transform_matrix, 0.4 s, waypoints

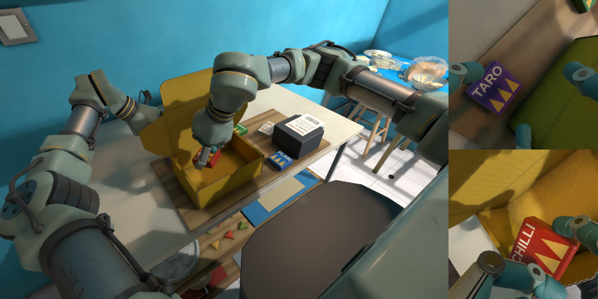R 482 44 134, 39 16 -91, -83 -35 -42, 56, tips 0 28 102, 35 20 147, -35 20 147. L 618 71 96, -8 -57 -82, -11 -81 58, 86, tips 0 51 147, 44 -25 147, -44 -25 147. Base. Camera 110 213 503, 62 -40 -67, -56 -83 -3
right matrix: 0.387 -0.835 0.392 0.482 -0.922 -0.351 0.162 0.044 0.003 -0.424 -0.906 0.134; gripper: 0.056; thumb: 0.000 0.028 0.102; index: 0.035 0.020 0.147; middle: -0.035 0.020 0.147
left matrix: 0.990 -0.113 -0.080 0.618 -0.138 -0.810 -0.570 0.071 -0.001 0.576 -0.817 0.096; gripper: 0.086; thumb: 0.000 0.051 0.147; index: 0.044 -0.025 0.147; middle: -0.044 -0.025 0.147
base: 0.000 0.000 0.000

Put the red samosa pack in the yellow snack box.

right matrix: 0.388 -0.835 0.391 0.486 -0.922 -0.352 0.162 0.045 0.003 -0.423 -0.906 0.101; gripper: 0.042; index: 0.029 0.019 0.146; middle: -0.029 0.019 0.146
left matrix: 0.991 -0.110 -0.079 0.617 -0.136 -0.811 -0.569 0.066 -0.002 0.575 -0.818 0.065; index: 0.045 -0.025 0.146; middle: -0.045 -0.025 0.146
